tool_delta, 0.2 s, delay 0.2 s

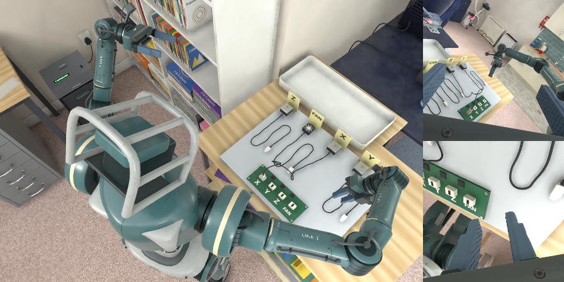R 370 1089 359, -52 85 2, 80 49 -34, 30. L -206 715 754, 93 12 -34, -27 -37 -89, 110. Base. Camera 1236, -7 87 48, 100 8 0

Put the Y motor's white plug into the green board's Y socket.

R508555495484489531500 L500500500
